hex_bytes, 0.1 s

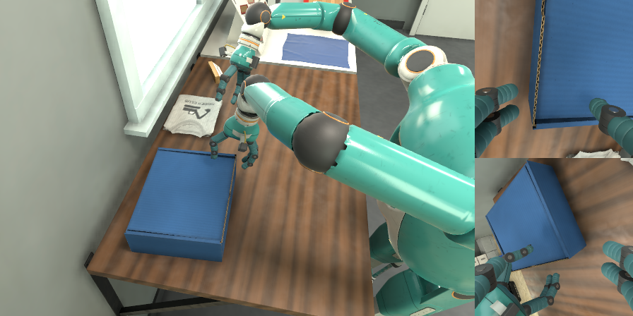R -17 601 818, -34 79 -52, 43 62 66, 95, tips 0 -57 146, 12 56 147, -12 56 146. L -11 694 671, -26 96 1, -96 -26 4, 70, tips 0 44 146, 12 -43 147, -12 -43 147. Base. Camera 825, 1 72 70, 100 -1 0

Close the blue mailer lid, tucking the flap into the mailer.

8008008008008008003D180080080080080080080080080080C7F77E98008008006E4800800800800800800800800800800800800
